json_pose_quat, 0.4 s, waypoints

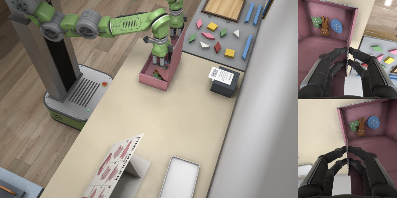R 659 -94 187, 15 -2 -99, 14 99 0, 0, tips 19 -6 146, 18 7 146, -18 8 146, -18 -5 146. L 659 104 186, 16 3 -99, -15 99 0, 0, tips 18 8 146, 18 -5 146, -18 -7 146, -18 6 146. Base. Camera 891 -876 1179, -19 50 -85, 92 39 2
{"right": {"position": [0.659, -0.094, 0.187], "rotation": [0.078, 0.070, 0.994, -0.006], "gripper": 0.000, "thumb": [0.019, -0.006, 0.146], "index": [0.018, 0.007, 0.146], "middle": [-0.018, 0.008, 0.146], "ring": [-0.018, -0.005, 0.146]}, "left": {"position": [0.659, 0.104, 0.186], "rotation": [0.080, -0.077, 0.994, 0.007], "gripper": 0.000, "thumb": [0.018, 0.008, 0.146], "index": [0.018, -0.005, 0.146], "middle": [-0.018, -0.007, 0.146], "ring": [-0.018, 0.006, 0.146]}, "base": [0.000, 0.000, 0.000]}

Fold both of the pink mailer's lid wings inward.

{"right": {"position": [0.671, -0.093, 0.186], "rotation": [0.078, 0.066, 0.995, -0.003], "thumb": [0.019, 0.009, 0.138], "index": [0.018, -0.014, 0.135], "middle": [-0.018, -0.014, 0.134], "ring": [-0.018, 0.017, 0.134]}, "left": {"position": [0.671, 0.103, 0.187], "rotation": [0.080, -0.074, 0.994, 0.006], "gripper": 0.001, "thumb": [0.018, -0.007, 0.139], "index": [0.018, 0.014, 0.135], "middle": [-0.018, 0.015, 0.134], "ring": [-0.018, -0.016, 0.133]}, "base": [-0.010, 0.000, 0.000]}
